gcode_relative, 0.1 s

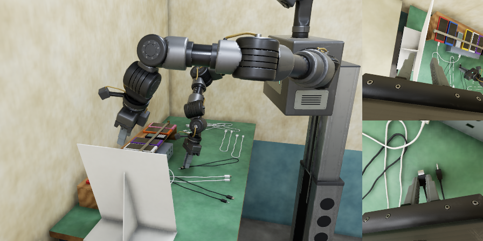R 497 -89 41, 27 11 -96, 37 -93 0, 15. L 673 431 402, 34 -35 -87, -24 -93 27, 35. Base. Camera 485 1240 732, 3 -94 -33, -100 -3 0

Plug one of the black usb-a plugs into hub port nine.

T1 G91 G1 X0.2 Y-0.6 Z12.1 A0.3 B-0.5 C-0.1 S0.0
